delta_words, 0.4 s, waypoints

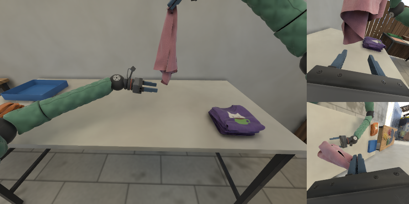R 73 -67 622, -71 71 -4, -69 -70 -21, 3. L 9 302 637, 98 17 5, 5 0 -100, 64. Base. Camera 442, 0 53 85, 100 0 0

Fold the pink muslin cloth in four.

R right 0 open 3 L right 2 up 9 away 32 tipright 1 close 11 B500500500
